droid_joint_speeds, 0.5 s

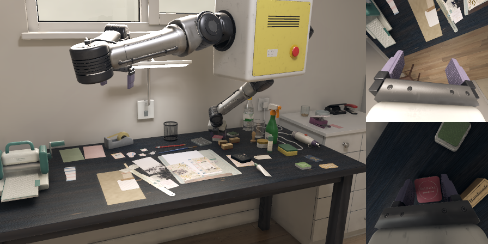R joints 48 22 -93 42 30 -52 -71, 593 -339 30, 33 -45 -83, -80 -60 0, 59. L joints -18 77 22 137 -99 97 -6, 319 408 442, 9 0 -100, -74 -67 -7, 94. Torso joints 525. Base. Camera -870 953 670, 78 -56 -28, -58 -82 1

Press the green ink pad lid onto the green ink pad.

[0.00, -0.01, 0.00, -0.02, 0.00, 0.01, -0.01, 0.17, 0.00, 0.00, 0.00, 0.00, 0.00, 0.00, 0.00, 0.00, 0.000, 0.000, 0.000, 0.000]
